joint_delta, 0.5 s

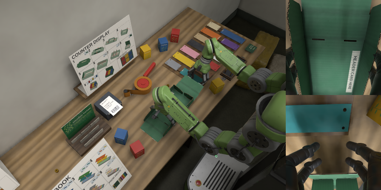R joints 9 -15 57 54 156 122 -46, 487 -184 67, 2 31 -95, -100 5 0, 50, tips 18 -33 146, 18 33 147, -18 33 147, -18 -33 146. L joints -4 4 22 81 61 -134 -124, 499 119 66, -1 -18 -98, 100 -3 -1, 126, tips 19 79 143, 18 -77 144, -18 -78 144, -18 78 143. Torso joints 779. Base. Camera 169 701 1272, 35 -42 -84, -78 -63 -1

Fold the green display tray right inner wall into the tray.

R424486531529457535561501t500500500i500500501m500501500r500500501 L458509480494420529505499t500492503i500514505m500514505r500488504
